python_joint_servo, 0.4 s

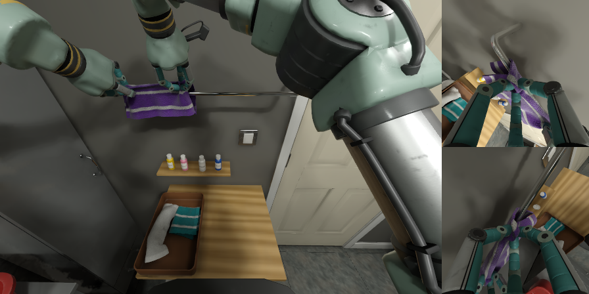R joints 130 -11 -90 54 -123 113 27, 565 118 609, 57 -1 -82, -82 0 -57, 6, tips 0 -14 144, 5 4 144, -12 4 146. L joints 131 56 -94 115 -134 92 33, 558 281 599, 85 -1 -53, 53 0 85, 7, tips 0 13 144, 5 -5 145, -12 -5 146. Torso joints 506. Base. Head 0 35. Camera 114 3 708, 82 0 -58, 0 -100 0
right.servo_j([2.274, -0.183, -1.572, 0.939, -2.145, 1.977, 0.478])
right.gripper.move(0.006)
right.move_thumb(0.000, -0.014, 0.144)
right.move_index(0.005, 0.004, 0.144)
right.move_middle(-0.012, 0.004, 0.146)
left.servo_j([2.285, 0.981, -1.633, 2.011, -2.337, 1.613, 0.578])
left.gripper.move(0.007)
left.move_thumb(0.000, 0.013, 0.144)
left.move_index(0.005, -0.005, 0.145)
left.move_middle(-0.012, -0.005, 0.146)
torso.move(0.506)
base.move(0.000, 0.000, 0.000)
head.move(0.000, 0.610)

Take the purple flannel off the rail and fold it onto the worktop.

right.servo_j([2.346, -0.177, -1.561, 0.950, -2.119, 2.036, 0.456])
right.gripper.move(0.000)
right.move_thumb(0.000, -0.003, 0.139)
right.move_index(-0.009, -0.005, 0.133)
right.move_middle(0.009, -0.005, 0.133)
left.servo_j([2.419, 0.895, -1.667, 1.830, -2.154, 1.753, 0.388])
left.gripper.move(0.000)
left.move_thumb(0.000, 0.002, 0.139)
left.move_index(-0.009, 0.005, 0.134)
left.move_middle(0.007, 0.004, 0.134)
torso.move(0.507)
head.move(-0.002, 0.610)
